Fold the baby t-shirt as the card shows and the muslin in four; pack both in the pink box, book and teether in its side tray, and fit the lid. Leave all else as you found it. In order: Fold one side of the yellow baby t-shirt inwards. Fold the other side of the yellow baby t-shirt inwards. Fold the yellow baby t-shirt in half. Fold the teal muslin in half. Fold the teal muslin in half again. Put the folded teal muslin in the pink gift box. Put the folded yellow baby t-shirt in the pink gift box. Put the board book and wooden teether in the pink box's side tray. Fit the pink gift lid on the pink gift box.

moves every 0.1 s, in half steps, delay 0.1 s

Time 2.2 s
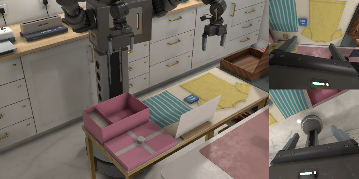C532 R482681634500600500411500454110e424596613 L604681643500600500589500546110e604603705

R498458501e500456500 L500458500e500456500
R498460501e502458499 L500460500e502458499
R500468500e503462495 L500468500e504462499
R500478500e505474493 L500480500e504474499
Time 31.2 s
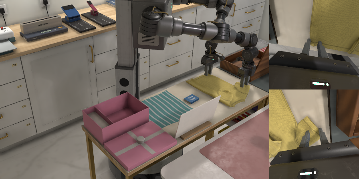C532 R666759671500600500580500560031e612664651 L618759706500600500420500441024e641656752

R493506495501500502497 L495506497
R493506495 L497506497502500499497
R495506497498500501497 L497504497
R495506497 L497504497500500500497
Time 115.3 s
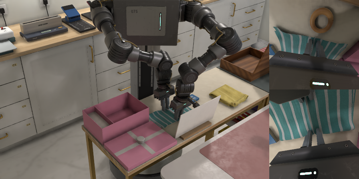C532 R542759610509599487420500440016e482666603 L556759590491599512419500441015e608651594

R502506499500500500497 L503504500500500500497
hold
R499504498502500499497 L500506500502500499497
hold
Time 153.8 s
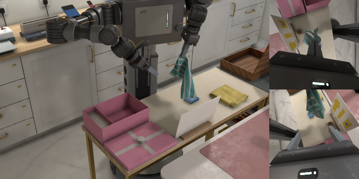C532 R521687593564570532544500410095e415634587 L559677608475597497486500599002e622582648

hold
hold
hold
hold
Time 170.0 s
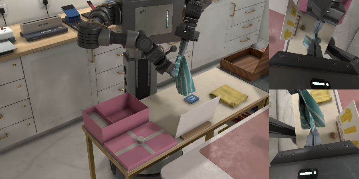C532 R548699602549578539563500422003e451634576 L557675608476594475429500571002e622578651

R476480481489490512500 L485490497494494505500
R475478480489490512500 L483490496494494505500
R472478479490490513500 L482490494494494505500
R473478478489490512500 L480490496492494507500
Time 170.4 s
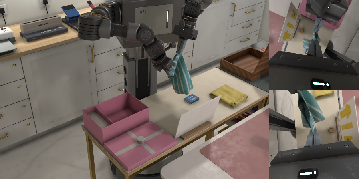C532 R543695598540584536568499426003e452626577 L554673608473592471426500567002e622577652

R473476478489492512500 L480490496492494507500
R475474477488492510500 L482490494492492507500
R475474477488490510500 L481490493492492507500
R473474478489490512500 L478490493494494505500
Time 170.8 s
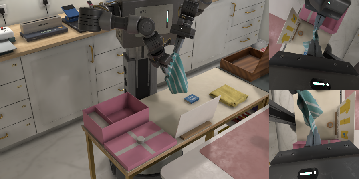C532 R538690593531589532572499431003e453617579 L550671607471589464423500563002e620577651

R473474478489490512500 L478490493494494505500
R475474477488490510500 L478490493492494507500
R476472478486490512500 L478490493491494505500e477490501
R476472478486492512500 L478490493493494504500e474488501
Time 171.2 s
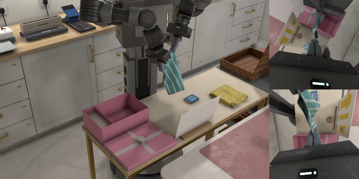C532 R532685589522594526577500436003e455609582 L545669605469586459420500560002e617576651

R476470478487492509500 L478490490493492504500e475490498
R475470477487490509500 L475490490492492507500e478494495
R475472477487490509500 L475492490492494507500e476494497
R476472478488490510500 L475492490494494505500e472494495
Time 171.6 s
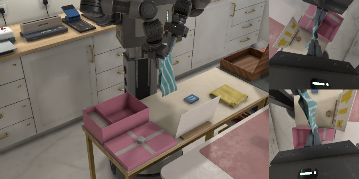C532 R527679584514597519581500441003e456601586 L540667603468582453417500556002e612574651

R476474478488492510500 L475494490493494504500
R477476480487492509500e507464523 L474498491493494504500
R477480480487490509500 L475500490491494505500
R479482484488490508500 L478500490493494504500
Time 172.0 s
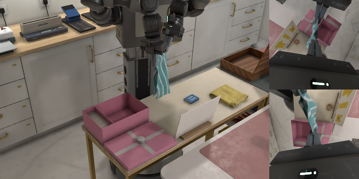C532 R523674580507599510584500446003e458594590 L535666601468579448415500552002e606573649

R483484486490492506500 L479498491494494502500
R485486486491494505500 L482500492495496504500
R487488488491496505500 L484500493495496504500
R488488489493496504500 L486500493
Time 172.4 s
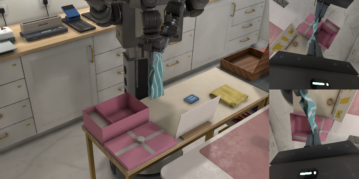C532 R519671577502600504587500451003e458590593 L531666599468576443413500549002e601573648

R491492492494496502500 L490500495496498501500
R493494495496498501500 L492500497
R496496498 L494500500498498501500
R499498498498500501500
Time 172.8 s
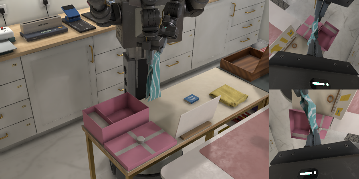C532 R517669576501600500588500453003e458588594 L529666598468574441412500548002e598573647

hold
hold
R500498500
hold
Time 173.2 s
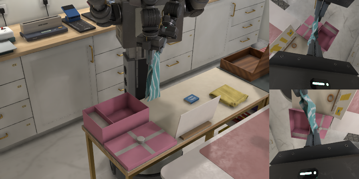C532 R517669576500600500588500453003e458588595 L529666598468574441412500548002e597573647

hold
hold
hold
R500498500
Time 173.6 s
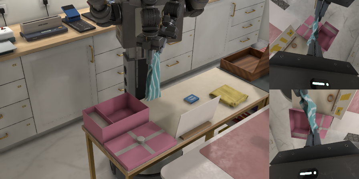C532 R517669576500600500588500453003e458588595 L529666598468574441412500548002e597573647

hold
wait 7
B500500497
B500500486
B500500468
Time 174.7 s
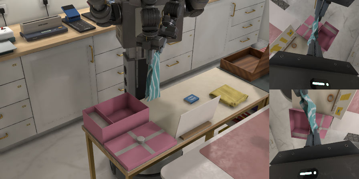C532 R517669576500600500588500452003e458587595 L529666598468574441412500548002e597573647

R494500500 B500500451
B500500440
R492500499 L493500501 B500500433
L496500501 B500500432
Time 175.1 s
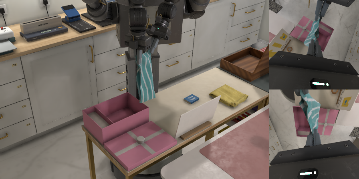C532 R500669577500600500581500442003e444587603 L515666597460574446419500559002e589573637

B500500435
B500500444
B500500458
B500500474
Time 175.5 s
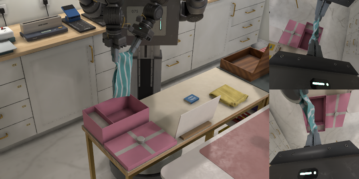C532 R476669582500600500569500427003e426588619 L494666600451574454432500573002e575573624

R504500499 L506500500
L507500499
hold
R503498500
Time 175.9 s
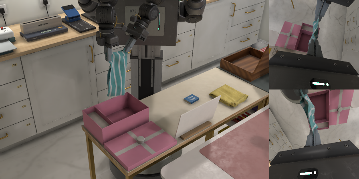C532 R470669584500600500565500424003e422588623 L489666601449574456435500576002e571573622

hold
hold
hold
hold
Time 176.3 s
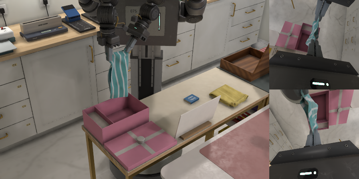C532 R471669584500600500565500424003e423587623 L490666601449574456435500576002e571573622

hold
hold
hold
hold
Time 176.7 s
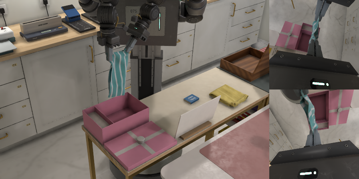C532 R471669584500600500565500424003e423587623 L490666601449574456435500576002e571573622

hold
hold
hold
hold
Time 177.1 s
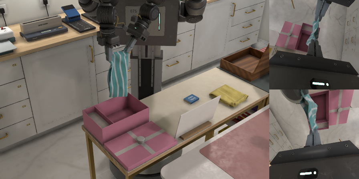C532 R471669584500600500565500424003e423587623 L490666601449574456435500576002e571573622

hold
hold
hold
hold
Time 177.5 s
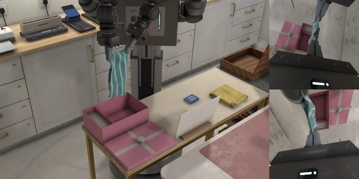C532 R471669584500600500565500424003e423587623 L490666601449574456435500576002e571573622

hold
hold
hold
hold
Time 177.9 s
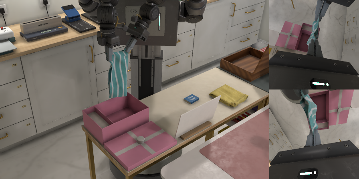C532 R471669584500600500565500424003e423587623 L490666601449574456435500576002e571573622

hold
hold
hold
R500504500500502500500 L500504497
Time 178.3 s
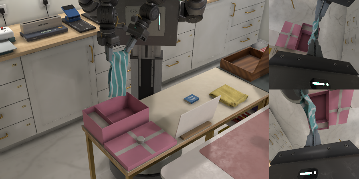C532 R471669584500600500565500424003e423587623 L490666601449574456435500576002e571573622

R499510498 L499508496500502500500
R497514497500502500500 L499514493
R495516494500504500500 L499516493500504500500
R495518494 L498520491
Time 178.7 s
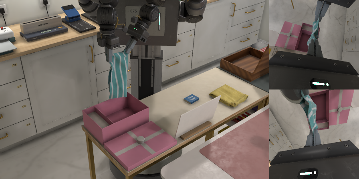C532 R470671584500600500564500424003e422588622 L490668600448574457436500576002e571575620

R495522494500504500500 L496522493502504499500
R493526495500504500500 L495526494502504499500
R493528495500504500500 L495528494500504500500
R493532498 L495532494500504500500
